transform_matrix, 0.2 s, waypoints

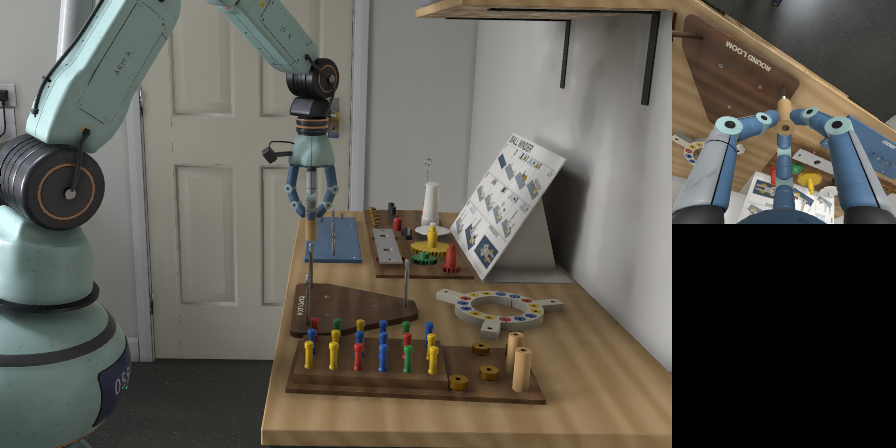R 336 324 169, 0 0 -100, 0 100 0, 15, tips 0 -15 146, 14 8 146, -14 8 146. Base. Camera 350 -990 485, 2 97 -25, 100 -2 2
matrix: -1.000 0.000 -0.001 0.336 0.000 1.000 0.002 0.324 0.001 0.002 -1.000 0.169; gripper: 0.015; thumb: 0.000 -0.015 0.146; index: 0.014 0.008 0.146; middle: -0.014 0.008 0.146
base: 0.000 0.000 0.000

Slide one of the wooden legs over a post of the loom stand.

matrix: -1.000 0.000 0.000 0.338 0.000 1.000 0.000 0.322 0.000 0.000 -1.000 0.159; gripper: 0.001; thumb: 0.000 -0.004 0.140; index: -0.001 -0.002 0.137; middle: 0.001 0.002 0.138
base: -0.001 0.000 0.000
